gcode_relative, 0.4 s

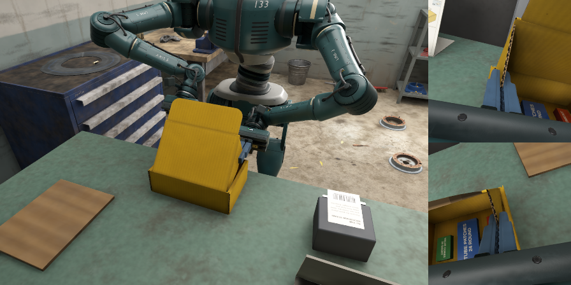R 436 -106 135, 79 -3 -61, -7 -100 -4, 2. L 444 109 116, 100 -1 -9, -1 -100 1, 2. Base. Camera 1074 291 592, -78 -31 -55, -37 93 0

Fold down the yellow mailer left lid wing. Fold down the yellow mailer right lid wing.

T1 G91 G1 X0.2 Y0.0 Z-0.6 A0.2 B-0.2 C0.2 S18.1
T2 G91 G1 X0.0 Y0.0 Z0.0 A0.0 B0.0 C0.0 S0.2
